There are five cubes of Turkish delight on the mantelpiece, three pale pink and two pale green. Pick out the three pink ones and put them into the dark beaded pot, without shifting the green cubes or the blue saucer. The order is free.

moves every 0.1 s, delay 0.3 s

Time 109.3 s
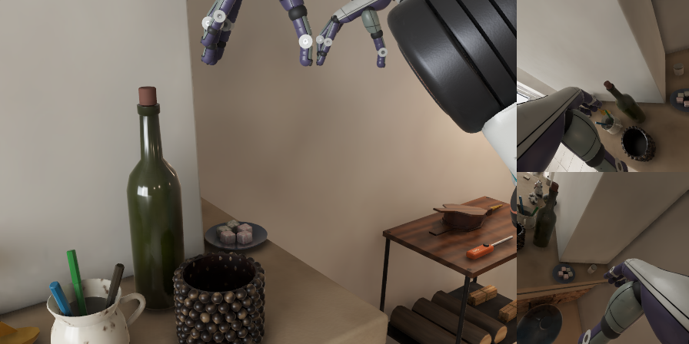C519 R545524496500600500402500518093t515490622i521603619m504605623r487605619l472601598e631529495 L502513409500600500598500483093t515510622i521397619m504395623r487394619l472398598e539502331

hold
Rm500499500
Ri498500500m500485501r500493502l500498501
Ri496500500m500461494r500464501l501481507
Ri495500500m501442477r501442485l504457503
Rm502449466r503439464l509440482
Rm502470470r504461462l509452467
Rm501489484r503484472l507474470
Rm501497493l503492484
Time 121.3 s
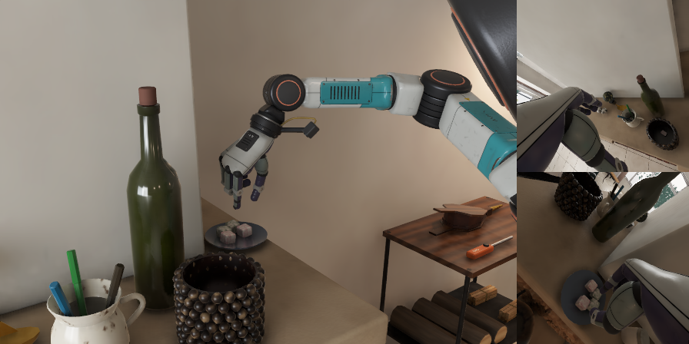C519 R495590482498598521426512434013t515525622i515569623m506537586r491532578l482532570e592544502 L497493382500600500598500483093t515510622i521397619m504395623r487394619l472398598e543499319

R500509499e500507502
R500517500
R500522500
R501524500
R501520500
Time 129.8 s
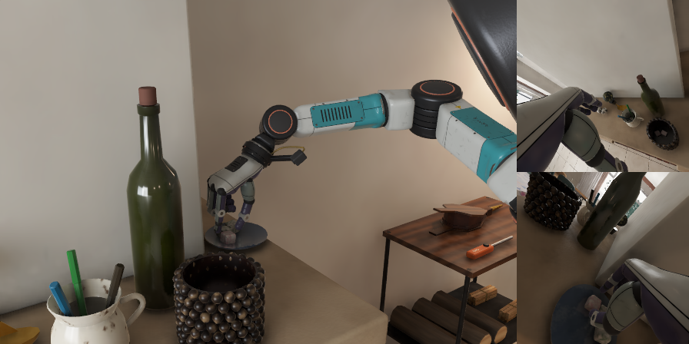C519 R487602475490599493419488442015t515524622i515571623m506536586r491531579l482532570e590549503 L497493382500600500598500483093t515510622i521397619m504395623r487394619l472398598e543499319

Rt500505500i500498500
Rt500501499i500502500
Rt500505498i500497499m500499499r500500498l500500499
Rt501509497i501492498m500498496r500499496l501500497
Rt501511497i502489498l502499496
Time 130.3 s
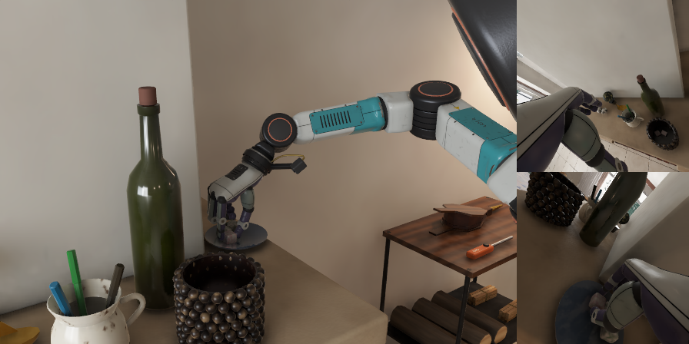C519 R487605475490599493419488442008t515528622i515565623m506536586r491531579l482532570e590549503 L497493382500600500598500483093t515510622i521397619m504395623r487394619l472398598e543499319

R501497500m500498496r500499496l502500496
R501491500m500498496r500499496l502500496
R502484499t501510497i501490498m500499496r500499496l501499496
R504476498t501511497i501489498m500499496r500499496l501499496
R508469493501499499500m500499496r500499496l500499496
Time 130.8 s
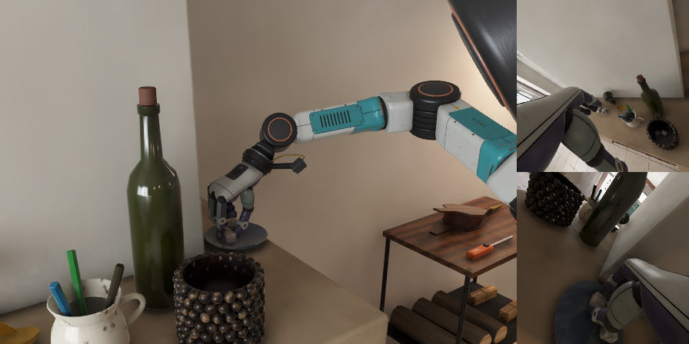C519 R487604475490599493419488442004t515530621i516564622m506534582r491530575l483531566e590549503 L497493382500600500598500483093t515510622i521397619m504395623r487394619l472398598e543499319

R513465482502498499500m500499496r500499496
R516465470503498499500t501512496i501491498m500499496r500499496l500500497
R516469461503498498500m501499496r500499496
R514475455503498498500
R511480452503498499500m500500497r500500496l500501499
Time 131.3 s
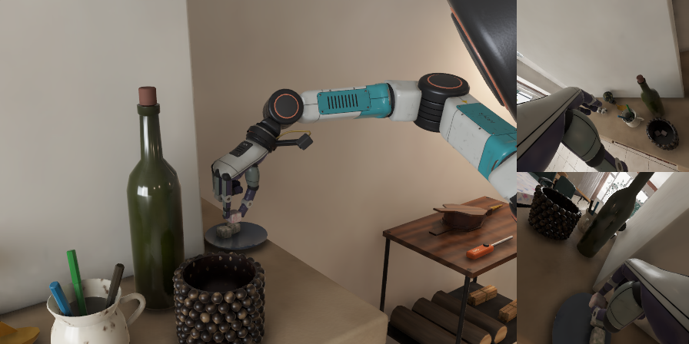C519 R491589469491599495420489441004t515529622i516563622m506532576r492529569l483530560e594543502 L497493382500600500598500483093t515510622i521397619m504395623r487394619l472398598e543499319

R508484450503497499500
R505488449503497498500
R502491448503498498500m500501498r500501498
R498494447502498499500
R495496447502498499500
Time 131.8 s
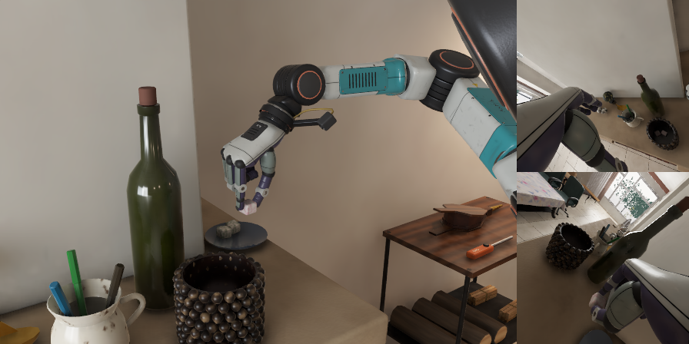C519 R498577444493600501423495437004t515529622i516563622m507532571r492528565l483531557e590529495 L498493382500600500598500483093t515510622i521397619m504395623r487394619l472398598e543499319

R493500447502498499500
R489503450502498499500e467487472
R487505455502498499500e464500477
R487506465502498500500e468506483
R490504476e476509489
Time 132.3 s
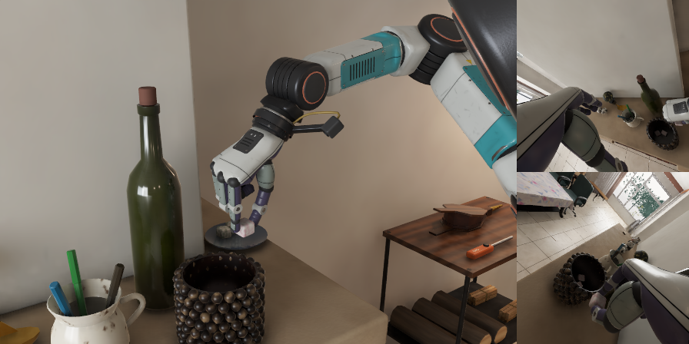C519 R496575415496600506425501434004t515529622i516563622m507533570r492529564l483531556e575516480 L498493382500600500598500483093t515510622i521397619m504395623r487394619l472398598e543499319

R494502486500499500500e485508495
Re493504498
hold
R500500501
R500500500
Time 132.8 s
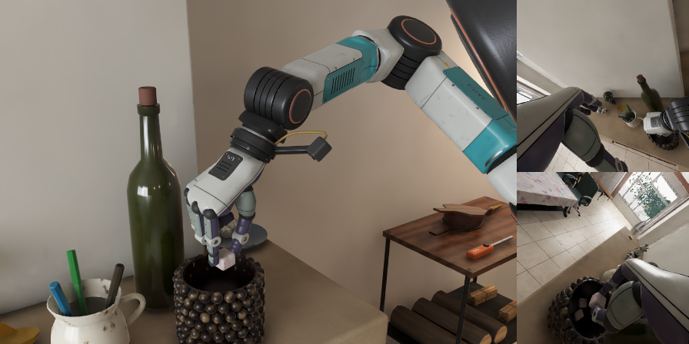C519 R490578401497600509427504432004t515529622i516563622m507533570r492529564l483531556e564519474 L497493382500600500598500483093t515510622i521397619m504395623r487394619l472398598e543499319

R500503500
R501510500
R501520500
R501530500
R501531500
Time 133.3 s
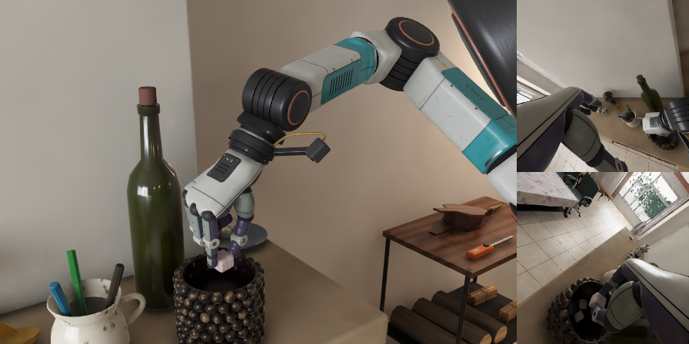C519 R490578401497600508427503432004t515529622i516563622m507533570r492529564l483531556e564519474 L497493382500600500598500483093t515510622i521397619m504395623r487394619l472398598e543499319

R501524500
R501515500t501507498i500495499
R501507500t500501500i500499500r500500499
Rt500499500i500501500r500499500
Rr499500500
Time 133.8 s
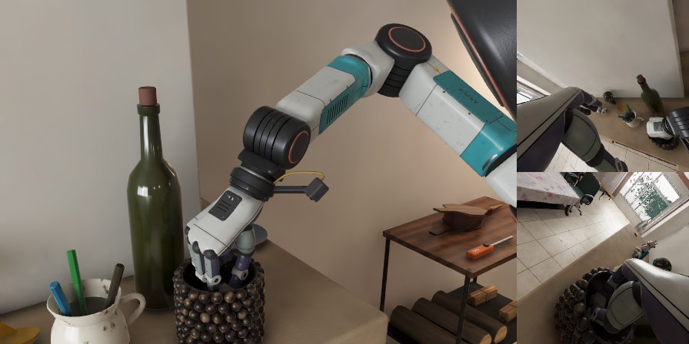C519 R490592401497600508427503432004t515529622i516563622m507533570r492529564l483531556e561522474 L497493382500600500598500483093t515510622i521397619m504395623r487394619l472398598e543499319

Rt500499500i500501500r500501500
Ri500501500r500501500
Rt500496500i499505501
R500499500i499506501m500500506r500500503l500499505
R500495500m500501506r499501506l500499507
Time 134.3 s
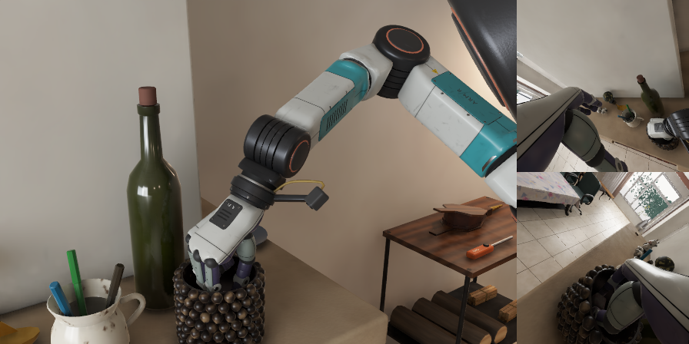C519 R490594401497600508427503432007t515527622i516564623m507533570r492529565l483531557e560522474 L497493382500600500598500483093t515510622i521397619m504395623r487394619l472398598e543499319

R500489500t501500500m500502508r499501506l500500506
R501480502t500501500m500501505l500501504
R502472505m499500507r500501503l500501503
R503465512t500501500m499501506r500501503l500502507
R504461519t500501500m499502507r500501503
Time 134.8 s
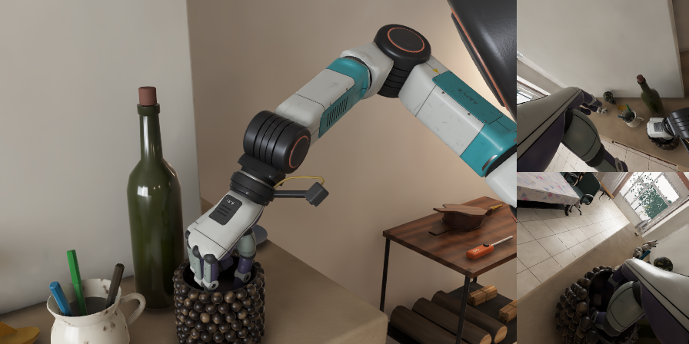C519 R490592401497600508427503432014t515523622i515570623m507534576r492530571l482530562e561522474 L497493382500600500598500483093t515510622i521397619m504395623r487394619l472398598e543499319

R504463521t500497500i500503500m500501503r500501503l500501504e516501513
R504468520t500494500i500507500m500501503r500500502l500501502
R503478515t500490500i500510500m500501501
R502485509t500489500i500511500m500501501
R501492504t500491500i500508499l501500501
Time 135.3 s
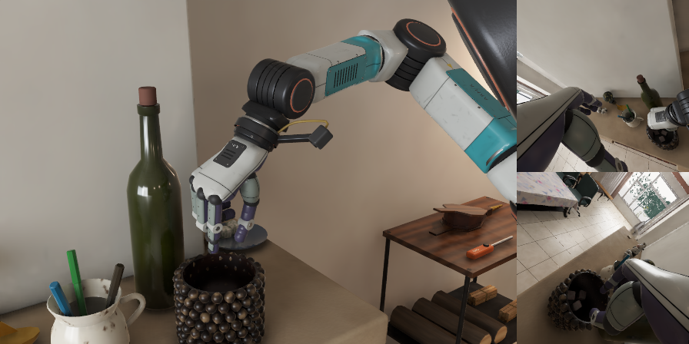C519 R492573408496600508427503432014t515524622i515571623m506535585r491532576l482532569e569520479 L498493382500600500598500483093t515510622i521397619m504395623r487394619l472398598e543499319

hold
hold
Ri500501500
hold
hold
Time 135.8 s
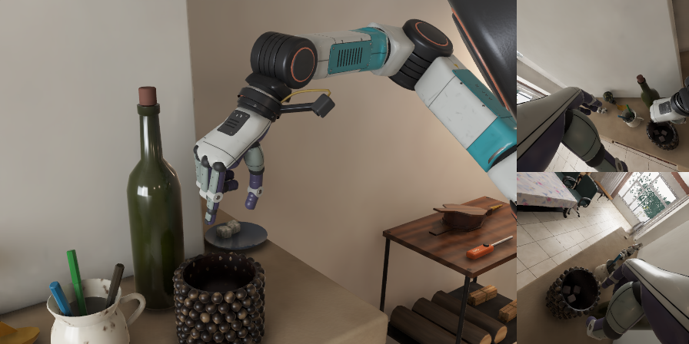C519 R493566413497600508427503432034t515511622i515584623m506536587r491532578l482532570e572520481 L497493382500600500598500483093t515510622i521397619m504395623r487394619l472398598e543499319

hold
hold
hold
hold
hold
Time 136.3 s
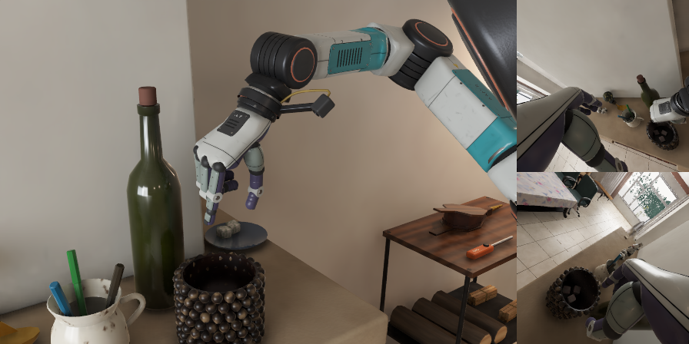C519 R492566413497600508427503432035t515510622i515584623m506536587r491531578l482532570e572520481 L497493382500600500598500483093t515510622i521397619m504395623r487394619l472398598e543499319

hold
hold
hold
hold
hold
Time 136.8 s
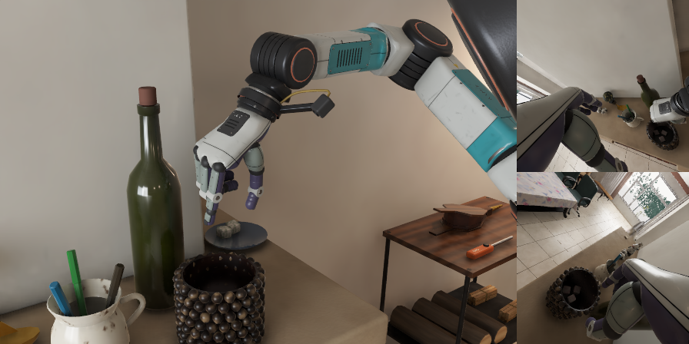C519 R492566413497600508427503432035t515510622i515584623m506536587r491531578l482532570e572520481 L497493382500600500598500483093t515510622i521397619m504395623r487394619l472398598e543499319

done
